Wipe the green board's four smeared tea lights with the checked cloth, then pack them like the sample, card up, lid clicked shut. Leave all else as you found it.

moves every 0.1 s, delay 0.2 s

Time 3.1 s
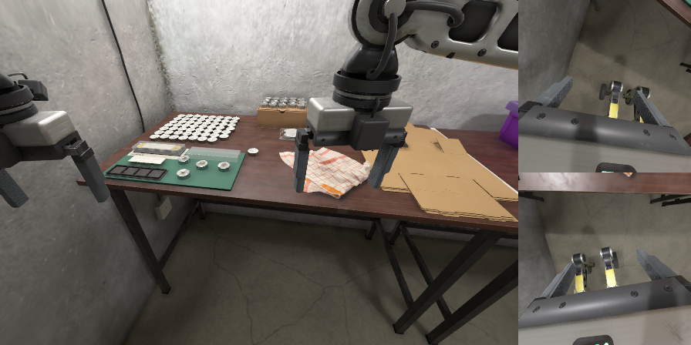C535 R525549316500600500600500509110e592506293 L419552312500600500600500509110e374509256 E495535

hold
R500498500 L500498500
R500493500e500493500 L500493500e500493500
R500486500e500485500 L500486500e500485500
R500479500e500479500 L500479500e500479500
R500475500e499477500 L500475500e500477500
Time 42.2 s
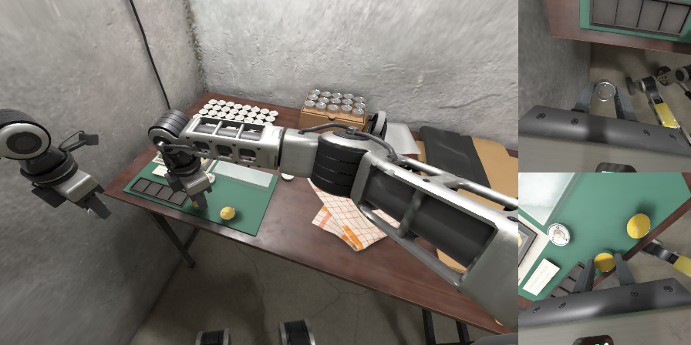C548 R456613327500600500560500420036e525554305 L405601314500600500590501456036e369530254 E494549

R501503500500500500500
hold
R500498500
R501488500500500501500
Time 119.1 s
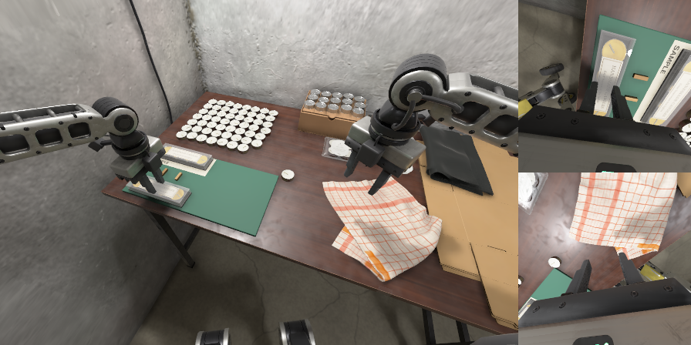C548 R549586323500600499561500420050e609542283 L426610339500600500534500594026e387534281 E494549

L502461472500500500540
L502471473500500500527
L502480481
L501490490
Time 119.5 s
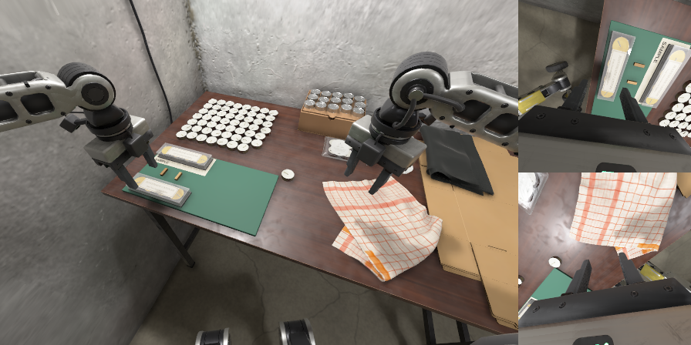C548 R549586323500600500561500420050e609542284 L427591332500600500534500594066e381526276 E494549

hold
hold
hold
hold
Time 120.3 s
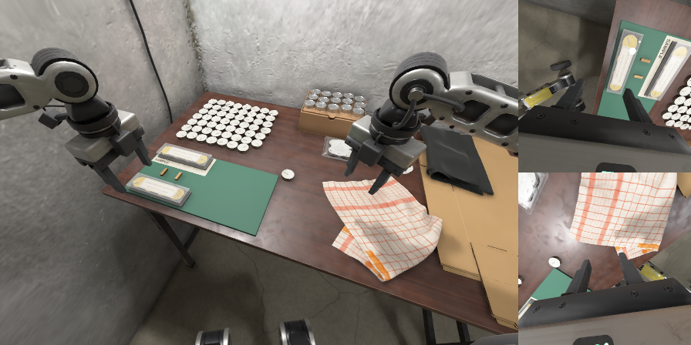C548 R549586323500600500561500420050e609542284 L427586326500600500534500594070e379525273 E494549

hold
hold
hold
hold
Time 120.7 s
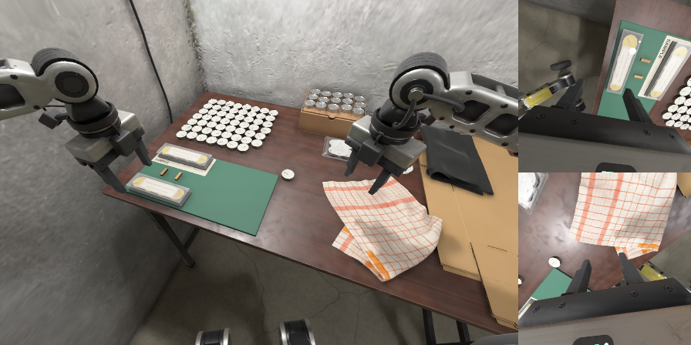C548 R549586323500600500561500420050e609542284 L427586326500600500534500594070e379525273 E494549

done
